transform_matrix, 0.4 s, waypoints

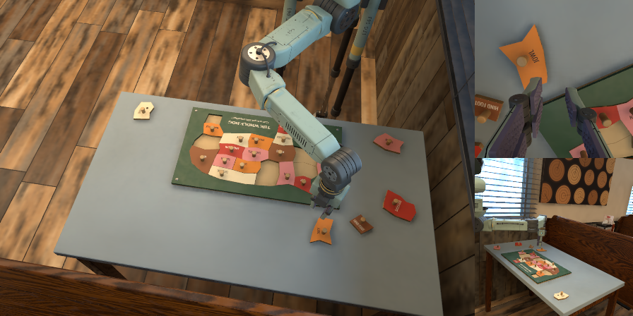R 795 28 75, -1 0 -100, -45 -89 0, 28. Base. Camera 1260 -143 1069, -51 -8 -86, -16 99 0
matrix: 0.893 -0.450 -0.014 0.795 -0.450 -0.893 0.002 0.028 -0.013 0.005 -1.000 0.075; gripper: 0.028
base: 0.000 0.000 0.000

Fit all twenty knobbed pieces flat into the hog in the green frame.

matrix: 0.893 -0.450 0.001 0.843 -0.450 -0.893 -0.001 0.052 0.001 0.001 -1.000 0.063
